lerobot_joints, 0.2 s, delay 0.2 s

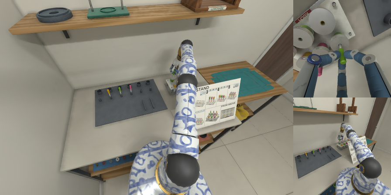R joints 25 70 2 23 6 76 -55, 712 -267 159, 23 3 -97, 84 49 22, 8, tips 0 -12 146, 11 6 146, -11 6 146. Torso joints 594. Base. Head -14 50. Camera 14 133 763, 62 -15 -77, -23 -97 0
{"j1.pos": 25.3, "j2.pos": 70.3, "j3.pos": 1.9, "j4.pos": 22.5, "j5.pos": 5.7, "j6.pos": 75.7, "j7.pos": -55.3, "grip.pos": 6, "thumb_x.pos": 0.0, "thumb_y.pos": -11.6, "thumb_z.pos": 145.9, "index_x.pos": 10.8, "index_y.pos": 6.2, "index_z.pos": 145.8, "middle_x.pos": -10.7, "middle_y.pos": 5.7, "middle_z.pos": 146.4, "t1.pos": 593.7, "forward.pos": 0.0, "left.pos": 0.0, "turn_left.pos": 0.0, "pan.pos": -13.6, "tilt.pos": 50.3}

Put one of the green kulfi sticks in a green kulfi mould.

{"j1.pos": 25.3, "j2.pos": 70.2, "j3.pos": 1.9, "j4.pos": 22.9, "j5.pos": 5.8, "j6.pos": 75.5, "j7.pos": -55.3, "grip.pos": 10, "thumb_x.pos": 0.0, "thumb_y.pos": -15.3, "thumb_z.pos": 145.8, "index_x.pos": 14.0, "index_y.pos": 8.1, "index_z.pos": 146.0, "middle_x.pos": -13.9, "middle_y.pos": 7.5, "middle_z.pos": 146.5, "t1.pos": 593.6, "forward.pos": 0.0, "left.pos": 0.0, "turn_left.pos": 0.0, "pan.pos": -13.6, "tilt.pos": 50.3}
